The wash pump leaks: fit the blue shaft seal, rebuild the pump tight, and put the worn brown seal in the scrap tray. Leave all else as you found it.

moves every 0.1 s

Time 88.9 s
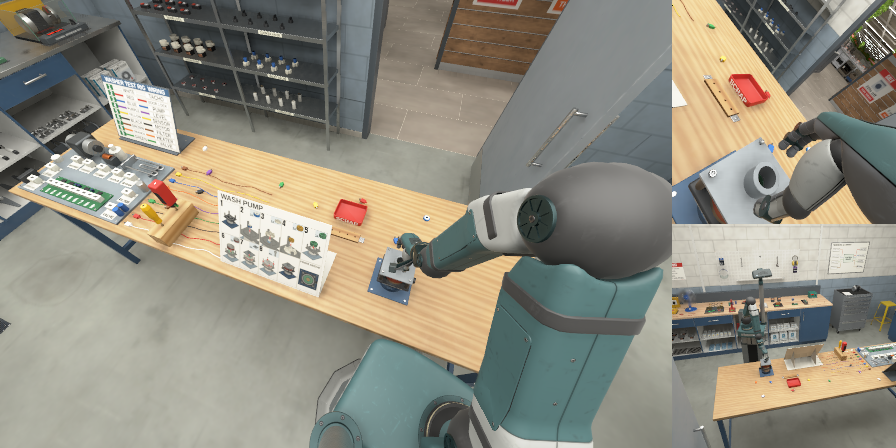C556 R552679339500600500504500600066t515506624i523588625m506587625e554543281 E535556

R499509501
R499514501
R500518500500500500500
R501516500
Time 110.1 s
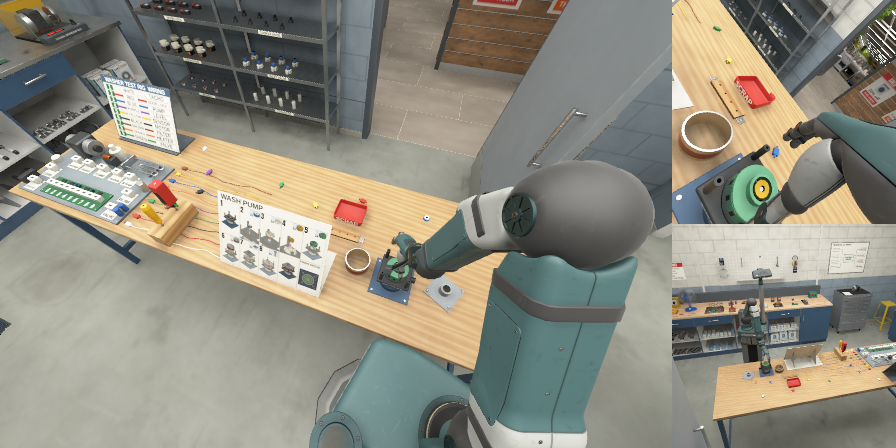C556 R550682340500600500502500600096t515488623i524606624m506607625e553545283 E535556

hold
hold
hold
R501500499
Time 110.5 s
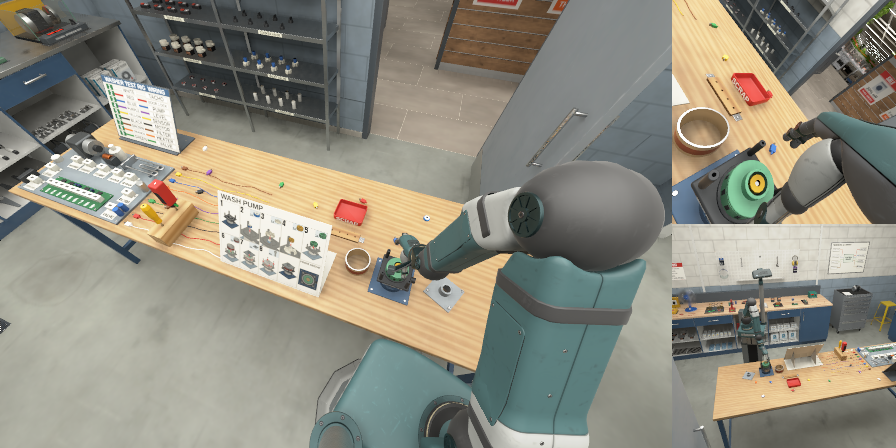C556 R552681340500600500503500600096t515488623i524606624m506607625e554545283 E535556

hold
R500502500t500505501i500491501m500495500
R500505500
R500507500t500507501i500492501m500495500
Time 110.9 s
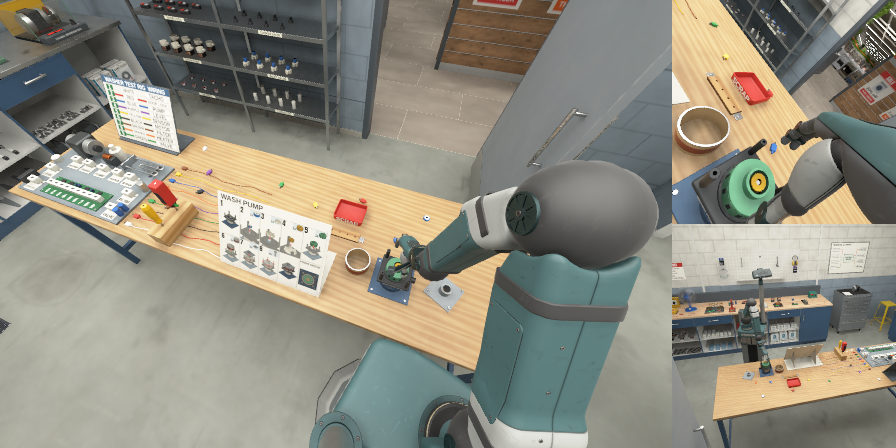C556 R552683339500600500503500600093t515492624i524597625m506602625e554546284 E535556

R501507500t500507500i500494500m500495500
R501507500t500506500i500494500m500495500
R500507500t500505500i500495500m500495500
R500508500t500506500i500494500m500495500
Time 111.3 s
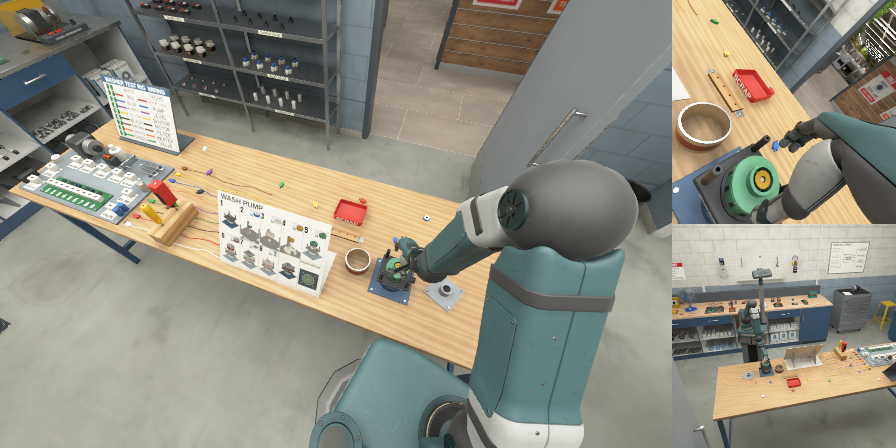C556 R552686339500600500503500600081t515499624i524592625m506597625e554548287 E535556

R500508500t500506500i500494500m500495500
R500508500t500506500i500494500m500495500
R500507500t500506500i500494500m500495500
R500507500t500506500i500494500m500495500
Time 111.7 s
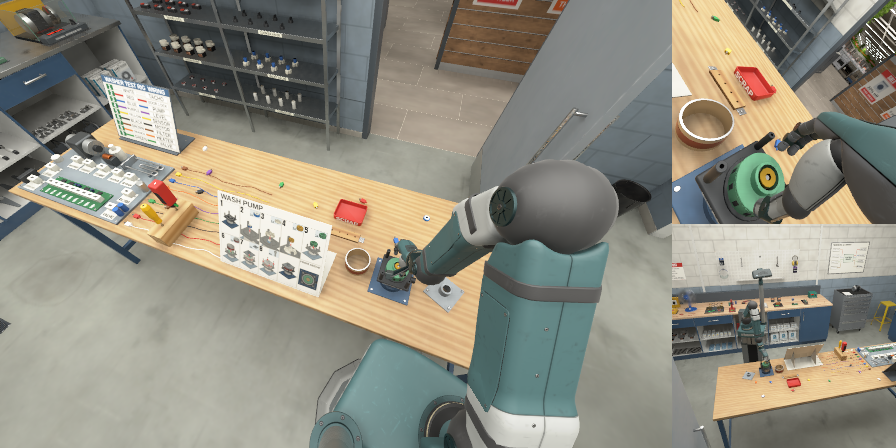C556 R552689339500600500503500600065t515507624i524583625m506590625e554551290 E535556

R500508500t500505500i500495500m500495500
R500508500t500505500i500495500m500495500
R501507500t500505500i500495500m500495500
R501507499t500504500i500495500m500495500
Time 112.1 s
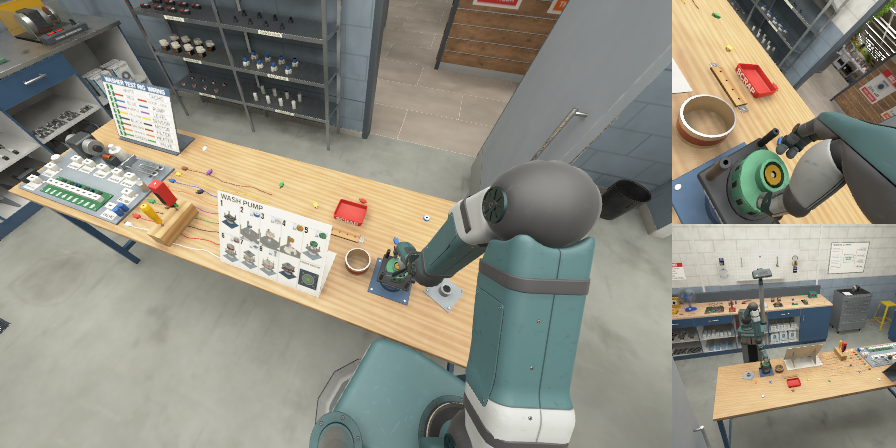C556 R552692339500600500503500600053t515513624i524577625m506584625e554553292 E535556

R500508499t500504500i500495500m500495500
R500506500t500504500i500495500m500495500
Rt500504500i500495500m500495500
Rt500504500i500495500m500495500
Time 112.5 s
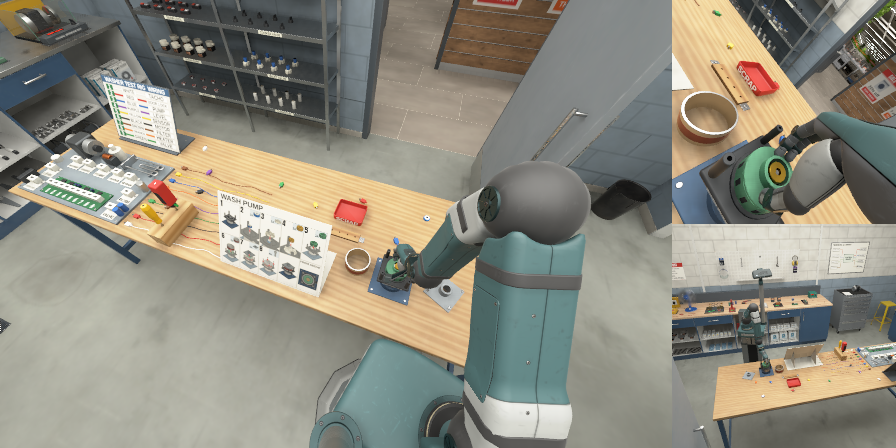C556 R552695339500600500503500600043t515517624i524571625m506578625e555555294 E535556

Rt500504500i500495500m500495500
Rt500504500i500495500m500495500
Rt500499500i500501500m500495500
Ri500501500m500495500
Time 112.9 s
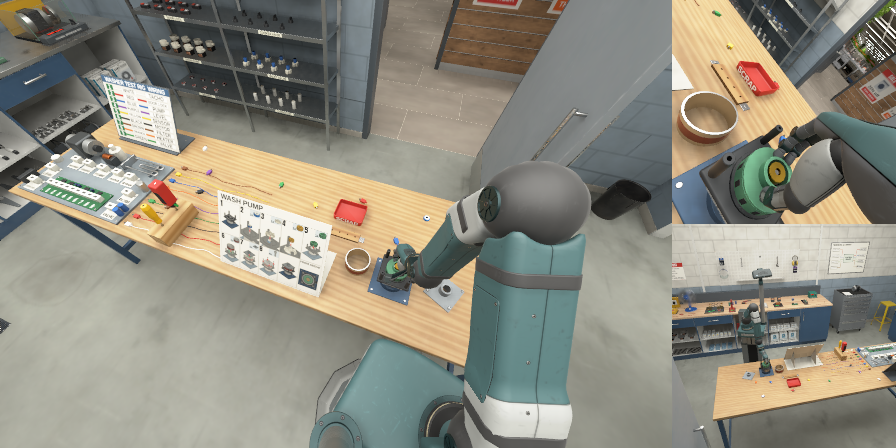C556 R552694339500600500503500600038t515518624i524569626m506572625e555555294 E535556

Rm500495500
Rm500495500
Rm500495500
Rt500504500i500498500m500499500
Rt501509499i499495499m500497498
Rt501510499
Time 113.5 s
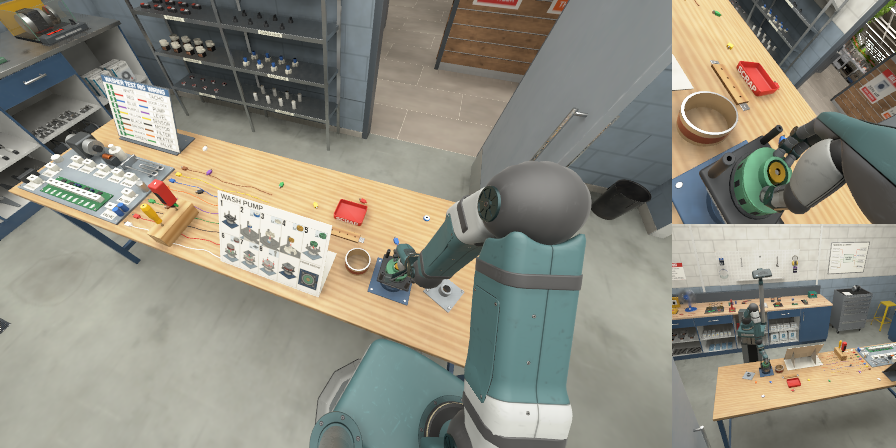C556 R552694339500600500503500600034t515519624i524568625m506568625e554555294 E535556

R500496500t501510499i499496499m500495498
R500489500t501511498i499495499
R500484500t501513497i499494498m500494498
R500483500
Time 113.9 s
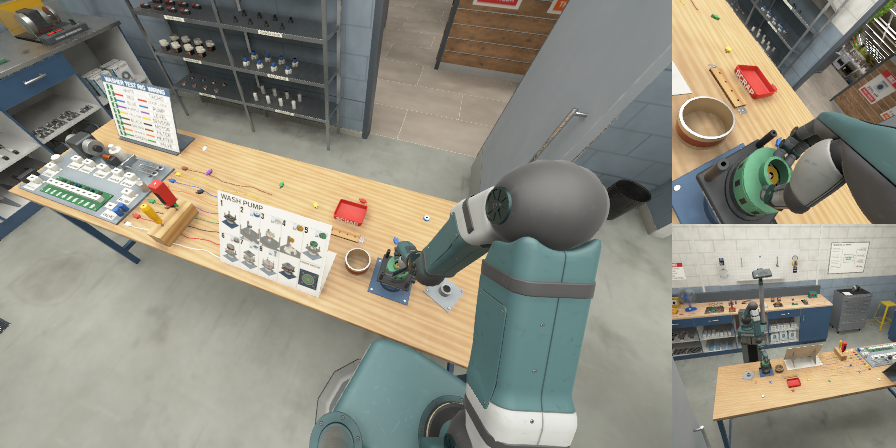C556 R552690339500600500503500600033t515520624i523568625m506568625e554552291 E535556

R500479499t500514497i500492498m500492498
R500471500
R504468500500502500500
R511471500500503500500
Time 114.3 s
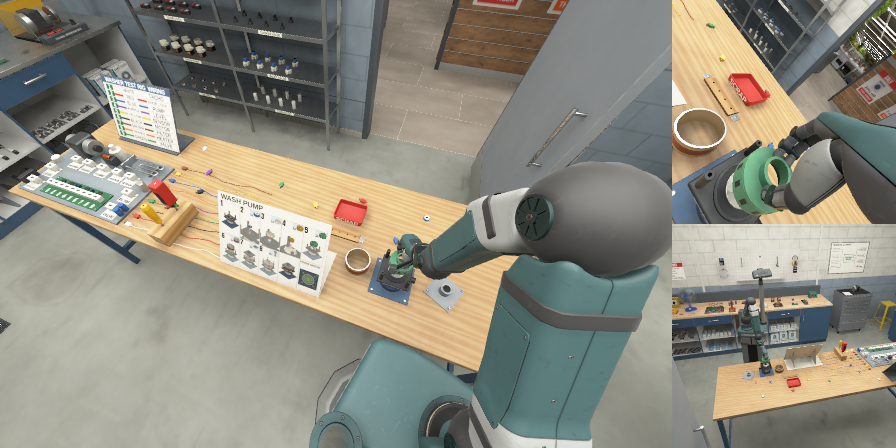C556 R554678339500600500505500600032t515520624i525567625m506568625e554544281 E535556

R524481502499506500500
R537494504499510500500
R548504504500512500500
R554510504500513500500t502516497i498492498m500491497
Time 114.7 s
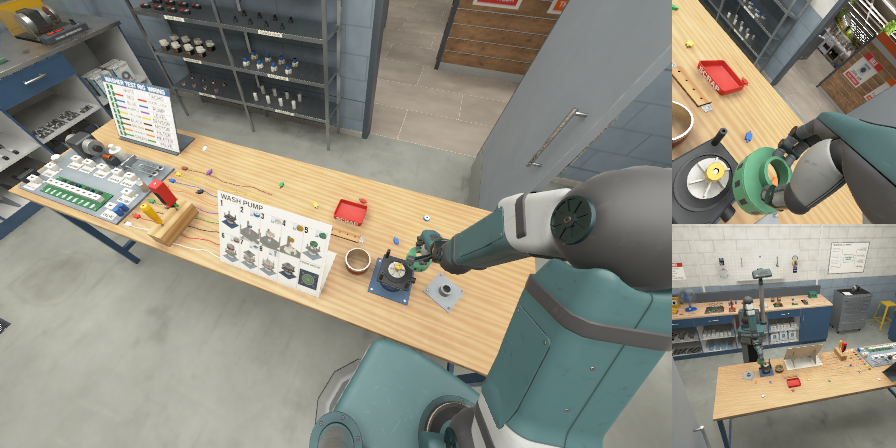C556 R569676341500600500519500598032t515520624i525567625m506568625e560542278 E535556

R557514504500513500500t502518497i498491498
R558518503500513499500t502520496i498490498m499490497
R557521503500512499500
R556523503500512499500
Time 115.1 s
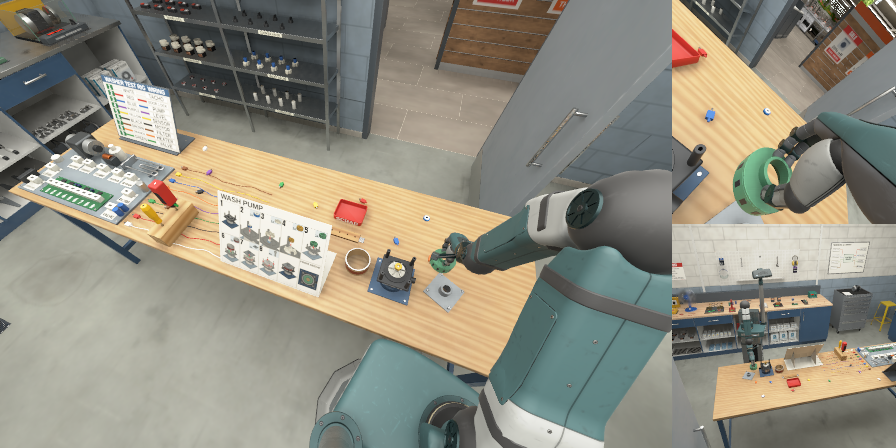C556 R589683343500600499535501594032t515521624i524567625m506567625e571548284 E535556

R555525503501511499500m500490496
R555526503501510499500
R555526502500510499500
R554526502500510499500
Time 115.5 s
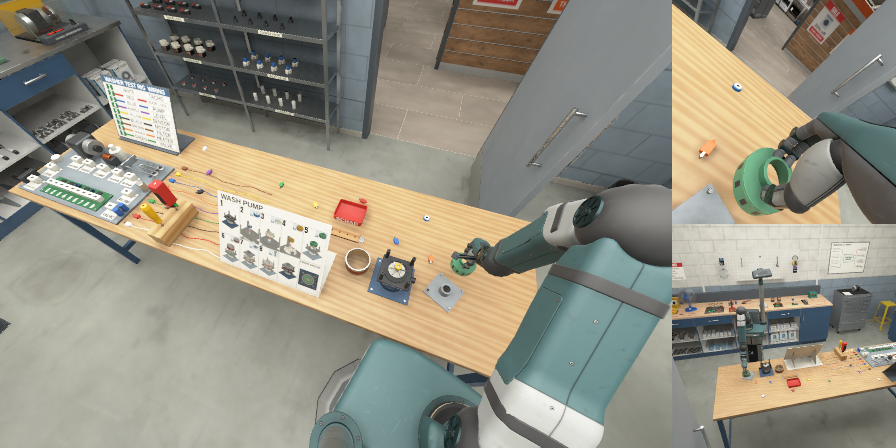C556 R614695345500600499550501586032t515520624i524567625m506567625e584559289 E535556

R552527502500509499500
R548528502500508499500
R538531502500506499500
R524534501
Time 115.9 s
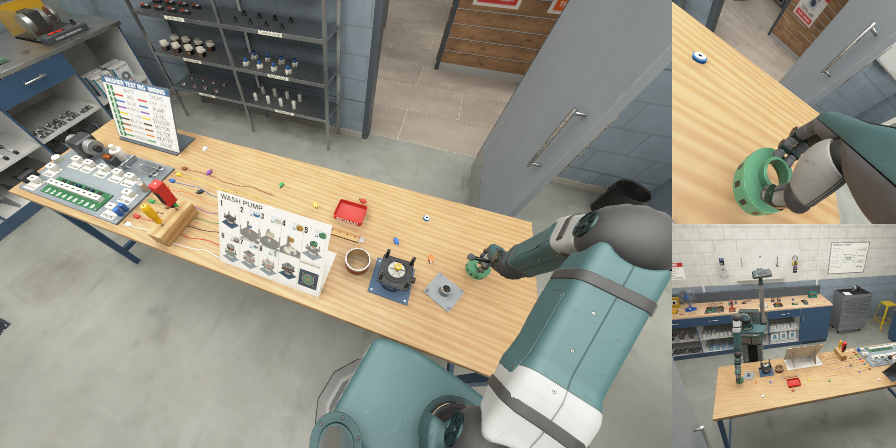C556 R631707346500600499559501581032t515520624i524567625m506567625e596572292 E535556

R512531500501502499500
R504523499
R501513498
Rt501514497i499493498m500494498
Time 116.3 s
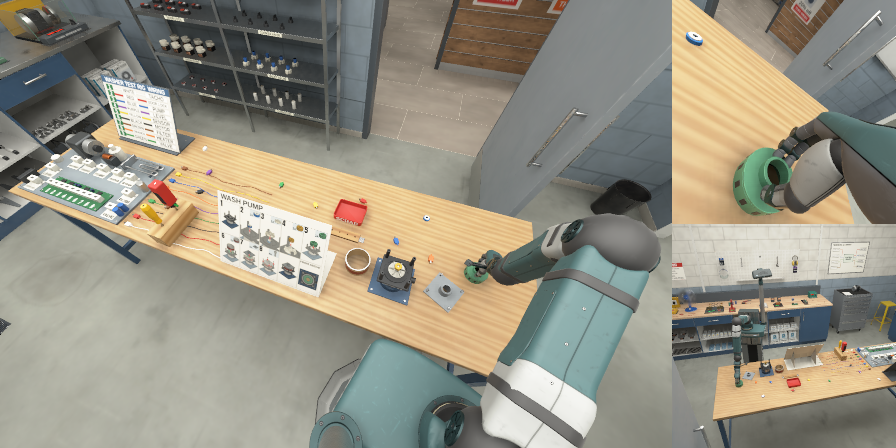C556 R633716346500600500560500580032t515520624i524567625m506567625e599581295 E535556

hold
hold
Rt500507499i499496499m500497499
Rt500501500i500500501m500499500
